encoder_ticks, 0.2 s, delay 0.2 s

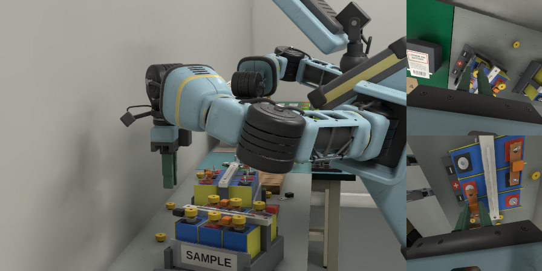R joints 140 19 -99 110 -75 82 -12, 424 -31 155, 0 -1 -100, 98 18 -1, 20. L joints 138 73 -89 109 99 -103 48, 456 404 203, 0 0 -100, 18 -98 0, 16. Torso joints 331. Base. Camera -34 1432 511, 37 -91 -18, -93 -37 -2
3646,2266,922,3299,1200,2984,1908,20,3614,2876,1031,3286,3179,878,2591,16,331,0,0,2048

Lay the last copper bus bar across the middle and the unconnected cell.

3643,2260,922,3298,1198,2982,1915,0,3614,2876,1031,3286,3179,878,2591,16,331,0,0,2048
